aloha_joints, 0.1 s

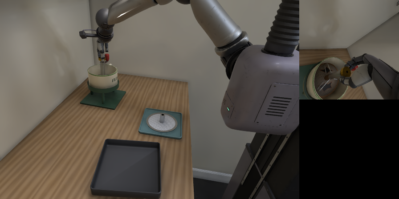R joints 139 -1 -13 79 -32 -45 78, 588 -305 1065, -1 0 -100, 41 -91 -1, 24, tips 13 20 104, 20 56 105, 5 56 105, -8 34 51. Torso joints 796. Base. Camera 326 477 1359, 4 -85 -52, -99 -9 7
[2.420, -0.013, -0.223, 1.378, -0.555, -0.781, 1.358, 0.30, 0.013, 0.020, 0.104, 0.020, 0.056, 0.105, 0.005, 0.056, 0.105, -0.008, 0.034, 0.051, 0.796, 0.000, 0.000, 0.000]

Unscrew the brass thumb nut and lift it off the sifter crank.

[2.570, 0.286, -0.078, 1.556, -0.778, -0.452, 0.817, 0.11, 0.014, 0.032, 0.101, 0.019, 0.050, 0.103, 0.005, 0.053, 0.104, -0.008, 0.034, 0.050, 0.797, 0.000, 0.000, 0.000]
